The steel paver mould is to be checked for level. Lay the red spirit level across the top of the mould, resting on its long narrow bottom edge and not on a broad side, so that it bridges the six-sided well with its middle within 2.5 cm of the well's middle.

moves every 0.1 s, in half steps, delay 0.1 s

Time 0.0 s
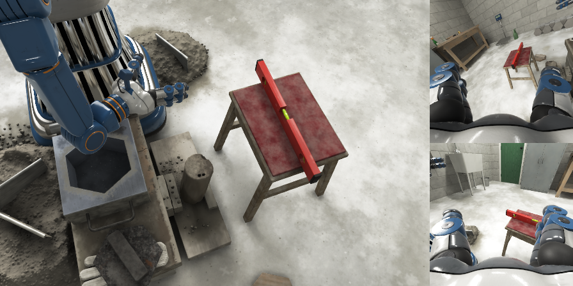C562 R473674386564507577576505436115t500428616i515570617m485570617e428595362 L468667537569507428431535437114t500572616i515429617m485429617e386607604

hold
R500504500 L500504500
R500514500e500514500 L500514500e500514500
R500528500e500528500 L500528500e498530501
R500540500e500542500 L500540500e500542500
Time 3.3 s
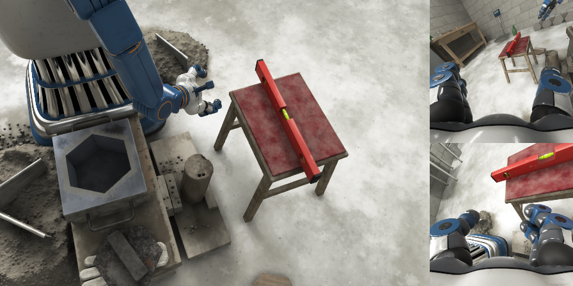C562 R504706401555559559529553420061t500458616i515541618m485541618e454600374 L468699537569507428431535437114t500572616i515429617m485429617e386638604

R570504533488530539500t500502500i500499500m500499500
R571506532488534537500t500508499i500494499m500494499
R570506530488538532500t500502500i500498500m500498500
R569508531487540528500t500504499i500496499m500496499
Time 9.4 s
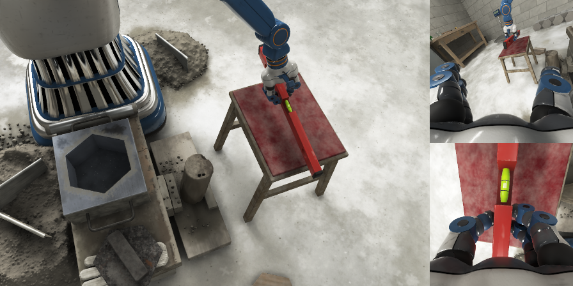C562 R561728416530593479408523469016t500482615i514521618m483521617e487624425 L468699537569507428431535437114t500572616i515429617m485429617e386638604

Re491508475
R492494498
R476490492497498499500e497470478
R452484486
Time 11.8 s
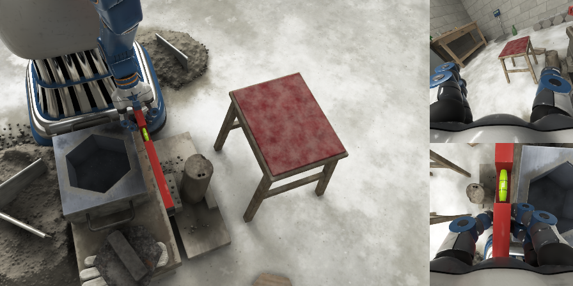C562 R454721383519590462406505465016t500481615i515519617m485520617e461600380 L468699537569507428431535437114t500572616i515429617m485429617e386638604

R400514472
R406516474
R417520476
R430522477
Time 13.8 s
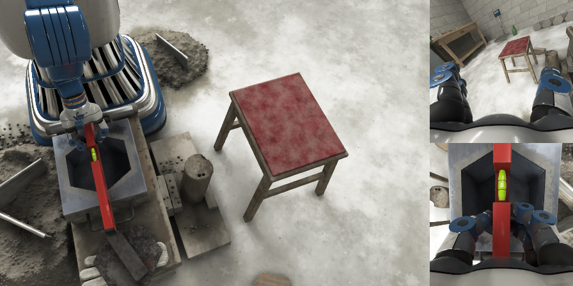C562 R421732374518587454404505471016t500481615i516519617m485521616e437621364 L468699537569507428431535437114t500572616i515429617m485429617e386638604

R498502501
R498506501496500498500
R500508500493500497500
R500508500493500497500
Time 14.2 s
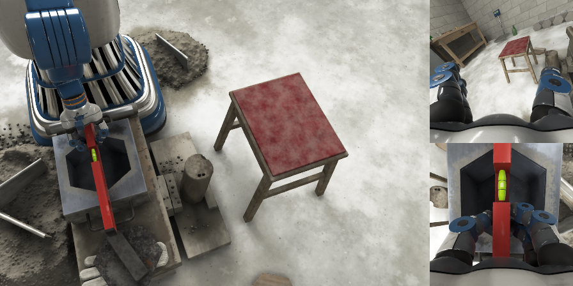C562 R421734374519586453404505471016t500481616i516519617m485520617e437623364 L468699537569507428431535437114t500572616i515429617m485429617e386638604

R498506501
R499506503
R500508500497500499500
R500498500
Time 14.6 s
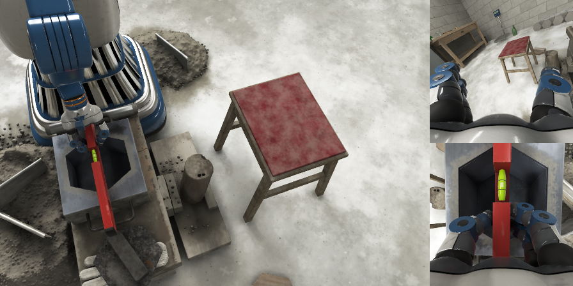C562 R421735374520585451404506471016t500481616i516519617m485520617e436626364 L468699537569507428431535437114t500572616i515429617m485429617e386638604

hold
hold
hold
hold
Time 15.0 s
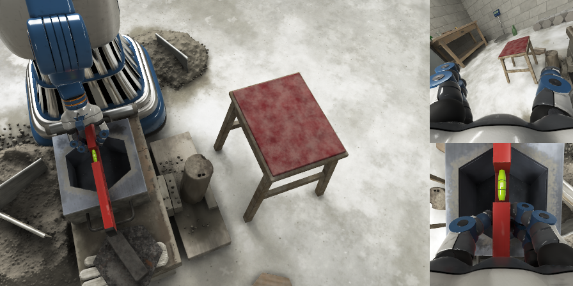C562 R421735374520585451404505471017t500480616i516519617m485520617e436626364 L468699537569507428431535437114t500572616i515429617m485429617e386638604

hold
Rt500512494i498488493m502489495
R500502500500500500500t500505497i499494497m501495498
Rt500499500i500501500m501500500
Rt500499500m500501500
Rt500499500i500502500m500502500
Rt500498500i500502500m500502500
R502500499t500496500i500504500m500504500
R500494500t500488500i499510500m500511500
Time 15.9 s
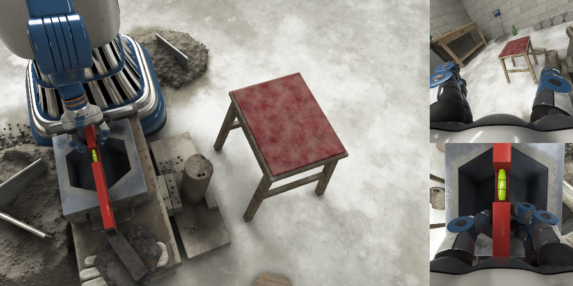C562 R421736374520585451404505471022t500478616i516521617m485523617e436627364 L468699537569507428431535437114t500572616i515429617m485429617e386638604

R500478500t500484500i499515500m500515500
R500458500t500482500i499519500m499517500
R500434500t500481500i500520501m499519500
R500418500t500481500i500521501m500520500
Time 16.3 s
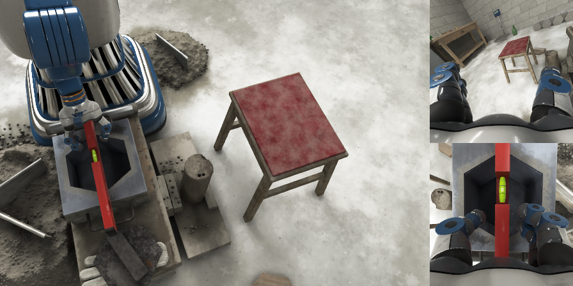C562 R421729374520585451404505471052t500462616i515536617m485537618e437622364 L468699537569507428431535437114t500572616i515429617m485429617e386638604

R500420500t500481500i500520500m500520500
R500430500t500480499i500518499m500518499
R500448500t500481499i500520499m500519499
R500466500t500485499
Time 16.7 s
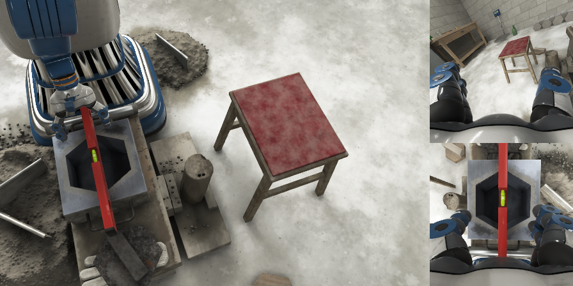C562 R421712374520585451404505471096t500440617i515558618m485559618e436605364 L468699537569507428431535437114t500572616i515429617m485429617e386638604

R499484498m500508500
Rm500504500
Ri500501500m500501500
R500498500
hold
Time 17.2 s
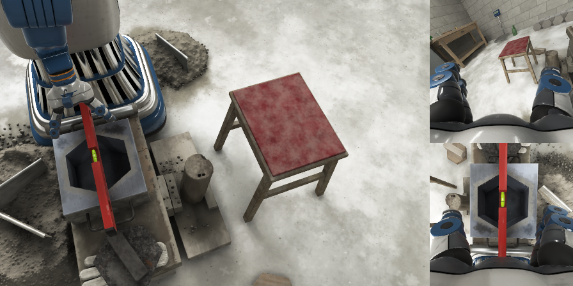C562 R421709374520585451404505471115t500428615i515570617m485571617e436600365 L468699537569507428431535437114t500572616i515429617m485429617e386638604

hold
hold
hold
hold
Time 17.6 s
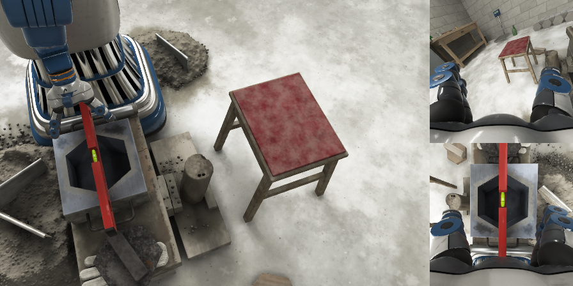C562 R421709374520585451404505471115t500428615i515571617m485570617e436600365 L468699537569507428431535437114t500572616i515429617m485429617e386638604

hold
hold
hold
hold
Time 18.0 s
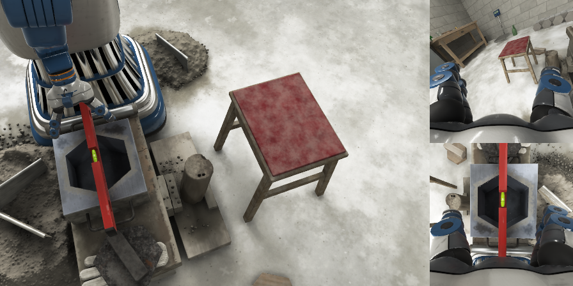C562 R421709374520585451404505471115t500428616i515571617m485570617e436600365 L468699537569507428431535437114t500572616i515429617m485429617e386638604

done
